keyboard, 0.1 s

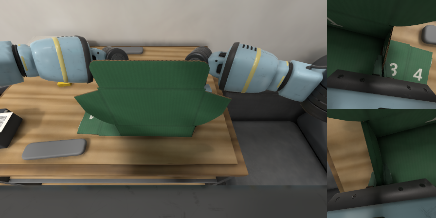R 101 458 298, -1 97 -26, -100 -1 2, 10. L -153 452 282, -1 90 -43, -100 0 1, 2. Base. Head 0 55. Camera 1290, 0 82 58, 100 0 0

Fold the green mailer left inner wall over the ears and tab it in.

R> x10 L> x2
